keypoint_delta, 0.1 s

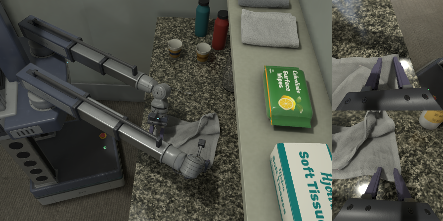R 137 1155 609, 27 80 54, 89 0 -45, 33. L -63 1155 680, -13 80 -59, -98 -1 22, 31. Camera 1174, -1 80 60, 100 1 0

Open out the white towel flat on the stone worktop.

R500500500 L499500499501502502501501502
